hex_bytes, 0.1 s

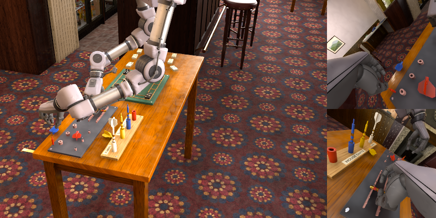R -276 906 1484, 13 99 -2, -24 1 -97, 6, tips 15 31 108, 22 62 110, 5 43 74, -11 40 66, -27 38 60. L -424 838 1240, -17 98 4, 77 16 -62, 21, tips 15 -29 124, 22 -65 126, 5 -65 125, -11 -40 66, -27 -38 59. Base. Camera 940, 1 52 85, 100 -2 0

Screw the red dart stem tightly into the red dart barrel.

800800800800800800EDC8008008008008008008008008008008008008008008007D68108867CF8377BDC7B800800800800800800800800800800800800800800800800800800
